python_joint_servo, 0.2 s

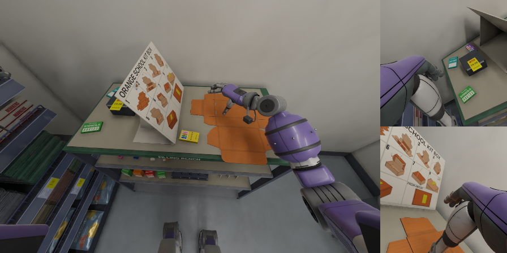R joints 38 30 -16 101 62 -45 -26, 566 -124 999, 42 35 -84, 64 54 55, 96, tips 15 -12 123, 21 106 124, 4 106 125, -13 107 122. L joints 18 74 43 109 80 -100 8, 366 474 1216, 0 0 -100, -100 0 0, 96, tips 15 12 123, 21 -106 124, 4 -106 125, -13 -107 122. Torso joints 497. Base. Head 0 52. Camera 123 2 1384, 62 0 -79, 0 -100 0
right.servo_j([0.656, 0.529, -0.282, 1.757, 1.087, -0.783, -0.450])
right.gripper.move(0.096)
right.move_thumb(0.015, -0.012, 0.123)
right.move_index(0.021, 0.106, 0.124)
right.move_middle(0.004, 0.106, 0.125)
right.move_ring(-0.013, 0.107, 0.122)
left.servo_j([0.315, 1.294, 0.753, 1.902, 1.391, -1.747, 0.136])
left.gripper.move(0.096)
left.move_thumb(0.015, 0.012, 0.123)
left.move_index(0.021, -0.106, 0.124)
left.move_middle(0.004, -0.106, 0.125)
left.move_ring(-0.013, -0.107, 0.122)
torso.move(0.497)
base.move(0.000, 0.000, 0.000)
head.move(0.001, 0.907)

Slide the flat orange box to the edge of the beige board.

right.servo_j([0.656, 0.530, -0.281, 1.756, 1.090, -0.783, -0.452])
left.servo_j([0.316, 1.294, 0.752, 1.904, 1.391, -1.747, 0.138])
base.move(-0.001, -0.017, -0.004)
head.move(0.003, 0.905)
